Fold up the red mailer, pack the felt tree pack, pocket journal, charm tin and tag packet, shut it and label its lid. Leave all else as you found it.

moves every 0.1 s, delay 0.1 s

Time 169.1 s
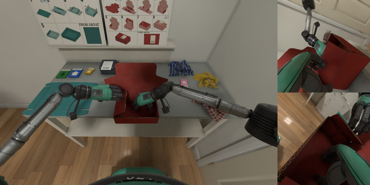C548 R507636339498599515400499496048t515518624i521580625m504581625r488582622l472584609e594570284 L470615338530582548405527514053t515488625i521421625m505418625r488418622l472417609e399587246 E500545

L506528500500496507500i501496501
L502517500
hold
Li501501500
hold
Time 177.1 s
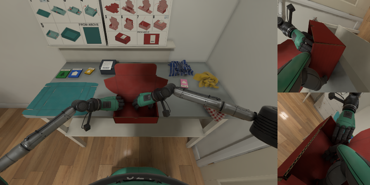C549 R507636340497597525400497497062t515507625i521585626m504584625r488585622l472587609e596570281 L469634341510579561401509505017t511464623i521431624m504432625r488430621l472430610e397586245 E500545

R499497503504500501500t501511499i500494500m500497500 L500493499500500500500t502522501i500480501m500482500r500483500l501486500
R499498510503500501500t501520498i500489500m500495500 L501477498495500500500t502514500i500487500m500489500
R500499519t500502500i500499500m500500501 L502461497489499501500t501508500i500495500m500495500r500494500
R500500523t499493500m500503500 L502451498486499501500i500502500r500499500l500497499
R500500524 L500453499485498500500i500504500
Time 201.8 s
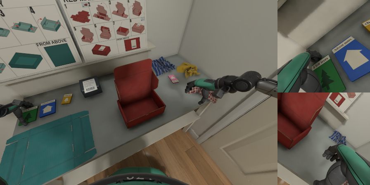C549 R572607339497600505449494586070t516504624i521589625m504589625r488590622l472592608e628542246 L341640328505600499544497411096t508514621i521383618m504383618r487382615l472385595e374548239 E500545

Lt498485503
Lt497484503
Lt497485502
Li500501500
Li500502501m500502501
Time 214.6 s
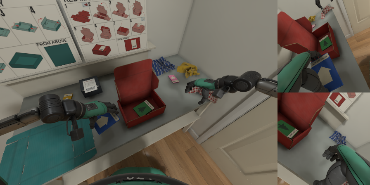C549 R572607339497600505449495586070t516504624i521589625m504589625r488590622l472592608e628542246 L464612304497600498426496433096t504501624i521380616m504379618r487379614l472386595e377556240 E500545

L566499525501503501500e558564548
L567499528
L564499531502500501500
L559500535
L546502541502499500500
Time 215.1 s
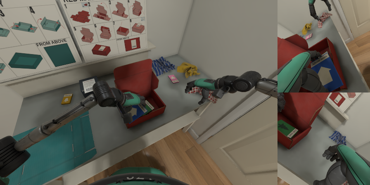C549 R572607339497600505449495586070t516504624i521589625m504589625r488590622l472592608e628542246 L497612318494600500423495437096t504501624i521380616m504379618r487379614l472386595e406585263 E500545

L526507547
L508517543
L500529527
L498539511
L498542502
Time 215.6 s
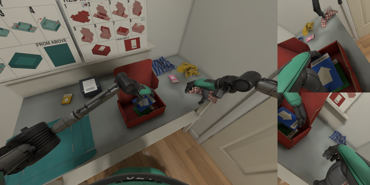C549 R572607339497600505449495586070t516504624i521589625m504589625r488590622l472592608e628542246 L507623337493600501423495436096t504501624i521380616m504379618r487379614l472386595e423588274 E500545

L498538499
L498528499
L498515500
L499506500
L499502500501500500500
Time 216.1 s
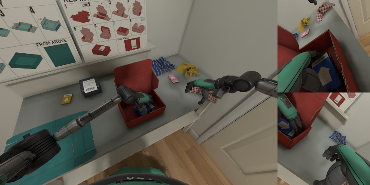C549 R572607339497600505449495586070t516504624i521589625m504589625r488590622l472592608e628542246 L507635337494600501423496436096t504500624i521380616m504379618r487380615l472386595e423590271 E500545

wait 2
L500500500t500493501i500502501m500502501r500501501
L501499500t500499500i500501500m500501500r500501500l500499500
L502498499t500501499i500499499m500499499r500499499l500499499
L502498499t500502499i500498498m500498498r500498498l500498498
L502497499t500502499i500497498m500497498r500497498
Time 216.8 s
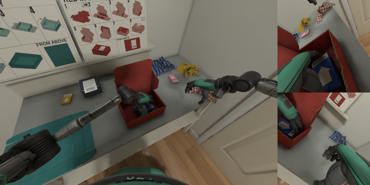C549 R572607339497600505449495586070t516504624i521589625m504589625r488590622l472592608e628542246 L508634337494600502423496436096t503502624i522379615m504378618r487380614l472386595e423590271 E500545

L501493499t500503499i500497498m500497498r500497498l500498498
L500475499t502511496i500497498m500497497r500497497l499497497
L499457498t505517494i500501500m500501499r500500499l500498498
L499450488t507517494i500504502m500504501r500502501l500500501
L498457474t506512496i499505503m500505503r500504503
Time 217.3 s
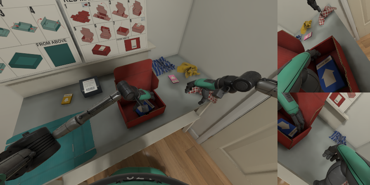C549 R572607339497600505449495586070t516504624i521589625m504589625r488590622l472592608e628542246 L508622336494600502423497436096t507515619i522377613m504376615r487376611l472382591e422588273 E500545

L487474458t506506497
L471490450t504503499
L452499453
L438501461t501501500e435477456
L430501466
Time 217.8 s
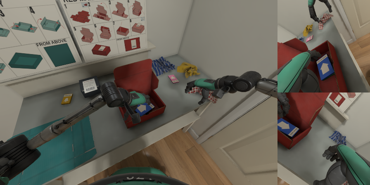C549 R572607339497600505449494586070t516504624i521589625m504589625r488590622l472592608e628542246 L493613315494600503423497436096t514525616i521381616m504380617r487380614l472385594e401584258 E500545

L428501469
L428501479499496500500
L428500492499491500500
L431500512500485499500
L434500530500481498500
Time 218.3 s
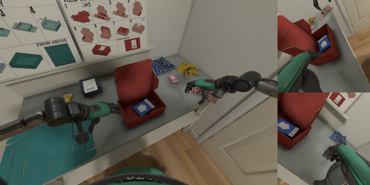C548 R572607339497600505449494586070t516504624i521589625m504589625r488590622l472592608e628542246 L461613304495600502428497431096t515525616i521381616m504380617r487380614l472385594e376554239 E500545

L435500541500477497500
L436499545500475497500
L437500545501475497500
L437500544501475498500
L436500544501475498500
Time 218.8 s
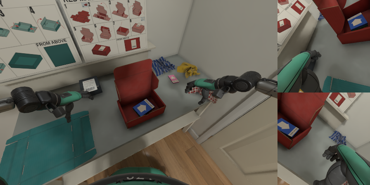C549 R572607339497600505449495586070t516504624i521589625m504589625r488590622l472592608e628542246 L427614323500600501460500408096t515525616i521381616m504380617r487380614l472385594e373533236 E500545

L437500544501475498500
L437501544501475498500e506545507
L438503544501475498500e510550512
L445512539500478498500e515550519
L458522534500483499500
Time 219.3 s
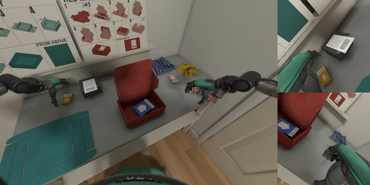C549 R572607339497600505449495586070t516504624i521589625m504589625r488590622l472592608e628542246 L392614349505600503508502400096t515525616i521381616m504380617r487380614l472385594e377555242 E500545

L476534524500490500500
L490539516
L499529507
L502513502
hold
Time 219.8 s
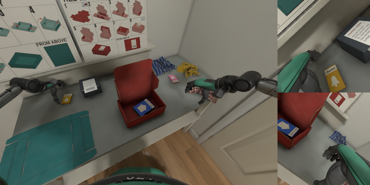C549 R572607339497600505449495586070t516504624i521589625m504589625r488590622l472592608e628542246 L382628358505600503520502402096t515525616i521381616m504380617r487380614l472385594e383567249 E500545

hold
hold
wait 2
L501500500
hold
hold
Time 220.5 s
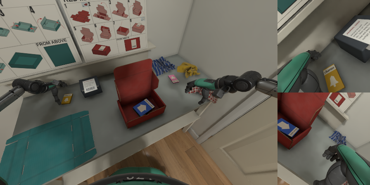C549 R572607339497600505449495586070t516504624i521589625m504589625r488590622l472592608e628542246 L383629358505600503520502402096t515525616i521381616m504380617r487380614l472385594e383567249 E500545

hold
L502513502500501500500t500496503i500506504m500506504r500506504l500505504
L504525503500503500500t500489506i500511507m500512507r500512507l500510508
L504528502t501489507i500513508m500513507r500513507l500510508
L501520501t501491505i500507504m500506503r500506503
L500511499t500494503i500506503m500505502r500505502
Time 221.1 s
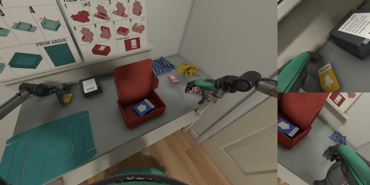C549 R572607339497600505449495586070t516504624i521589625m504589625r488590622l472592608e628542246 L384636359505600503518502402096t515516621i521390622m504390624r487390620l472394601e386571251 E500545

Lt500494502i500502501m500501500
Lt500488503i500506502m500503501
Lt500481504i500508502m500506501
Lt500481504r500504500l499501501
Lt500482504i500507502m500508501r500507500l499504502
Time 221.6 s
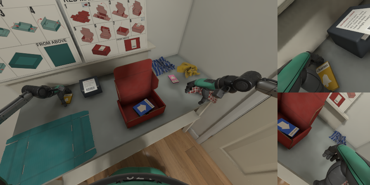C548 R572607339497600505449494586070t516504624i521589625m504589625r488590622l472592608e628542246 L384638359505600503518502402096t515509624i521399626m504394625r487395622l473398604e386571252 E500545

Li500505501r500507500l500504502
L499504500t500487502
Li500501500
L500504501t500491501
L500503501m500502500r500501500l500501500
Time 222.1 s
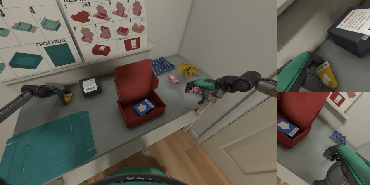C548 R572607339497600505449494586070t516504624i521589625m504589625r488590622l472592608e628542246 L384638359505600502518501402083t515501626i520406627m504400626r487403622l473402606e386571252 E500545

hold
L499503500t501491501i500501500m500502500l500501501
Lr500501500
Lt501491501
Lt500490501i500501500m500501500r500501500
hold
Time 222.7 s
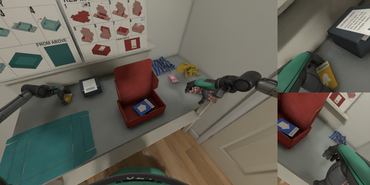C548 R572607339497600505449494586070t516504624i521589625m504589625r488590622l472592608e628542246 L384638359505600502517501402081t515501626i520406627m504402626r487404622l473404606e386571252 E500545

hold
Li500502500m500501500r500501500l500501500
L499502501
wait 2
L500501500m500501500r500501500
hold
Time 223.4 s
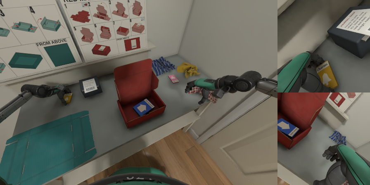C549 R572607339497600505449494586070t516504624i521589625m504589625r488590622l472592608e628542246 L384638359505600502518501402079t515500626i521407627m504404625r487405622l473405606e386571252 E500545

Lt501491500i500503500
Ll500500501
Lr500501500
L499496500t501491500i500505500m500502500l500502501
L500487500
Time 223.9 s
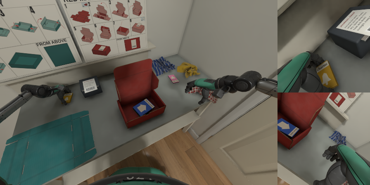C549 R572607339497600505449494586070t516504624i521589625m504589625r488590622l472592608e628542246 L384638359505600503517502402078t515498625i521407626m504404625r487406622l473405607e386571251 E500545

L502468497t501491500i500506500m500502500r500502500l500502501
L507453491500502500500t500490500i500507500m500503500l500502501
L522453480501508500500i500508500
L540463468500516501500t500489500m500503500r500502500l500502501
L555478459499522501500m500503500
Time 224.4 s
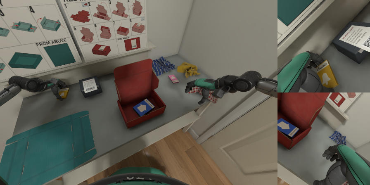C549 R572607339497600505449495586070t516504624i521589625m504589625r488590622l472592608e628542246 L390620353504600504510503401076t515498625i521407626m504406625r487406622l473408608e378559242 E500545

L563487455499525501500t500488500r500502500
L567493452499526501500
L567494451499526501500
L567494451499527500500
L567494451499527500500
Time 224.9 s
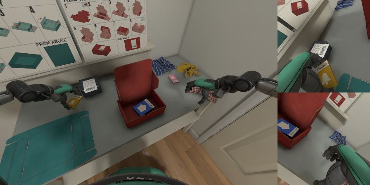C549 R572607339497600505449495586070t516504624i521589625m504589625r488590622l472592608e628542246 L422614330502600502467502406076t515498625i521407625m504406625r487406622l473409609e373536237 E500545

L566495450499526501500
L566495452499525501500
L570495460499523501500e506559499
L572495472499520501500e519588508
L572496492500514500500e536595525
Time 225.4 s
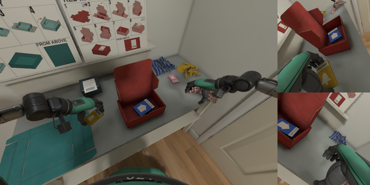C549 R572607339497600505449495586070t516504624i521589625m504589625r488590622l472592608e628542246 L456612307500600501430501428076t515498625i521407625m504406625r487406622l473409609e376555238 E500545

L570498510500508501500e551584542
L569499522501503501500
L568499527
L566499530502500500500
L561500533502500501500
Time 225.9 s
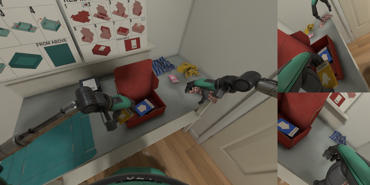C549 R572607339497600505449495586070t516504624i521589625m504589625r488590622l472592608e628542246 L492611315498600502423499436076t515498625i521407625m504406625r487406622l473409609e406587261 E500545

L546501541
L528505547t499488501i500508501r501502500
L511517541
L501530529
L497539514
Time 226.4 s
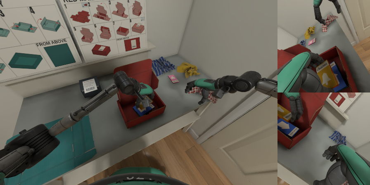C549 R572607339497600505449495586070t516504624i521589625m504589625r488590622l472592608e628542246 L509614334496600503422499437076t515498625i521407626m504406625r488406621l473409609e422588274 E500545

L497540504
L498532500
L498520500
L499510500
hold
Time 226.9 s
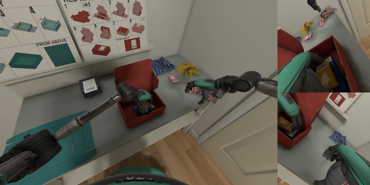C549 R572607339497600505449495586070t516504624i521589625m504589625r488590622l472592608e628542246 L509630337497600503423500437076t515498625i521407626m504406625r488406621l473409609e424591271 E500545

hold
hold
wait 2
L499499499
hold
hold
